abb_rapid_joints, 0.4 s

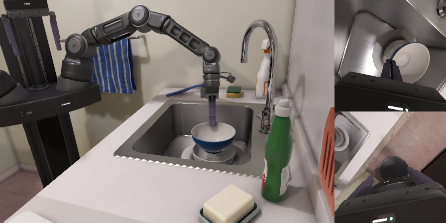R joints -118 15 -78 108 -1 81 38, 321 -3 496, 1 0 -100, 0 -100 0, 110. L joints 45 50 11 63 -8 52 10, 576 510 158, 23 -21 -95, 70 -65 31, 5. Torso joints 595. Camera 1188 -104 560, -78 51 -37, 57 82 -7
T_ROB_R: MoveAbsJ [-117.6,14.7,-78.5,108.1,-1.4,80.9,38.3], vmax, fine, tool0;
T_ROB_R: g_MoveTo 110.0;
T_ROB_L: MoveAbsJ [44.5,50.2,11.1,63.1,-7.7,52.3,10.2], vmax, fine, tool0;
T_ROB_L: g_MoveTo 5.2;
Set_torso [594.8];

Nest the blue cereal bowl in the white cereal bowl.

T_ROB_R: MoveAbsJ [-117.7,14.6,-78.5,108.2,-1.4,80.9,38.3], vmax, fine, tool0;
T_ROB_L: MoveAbsJ [45.8,55.1,11.4,60.1,-6.9,50.7,8.0], vmax, fine, tool0;
T_ROB_L: g_MoveTo 0.1;
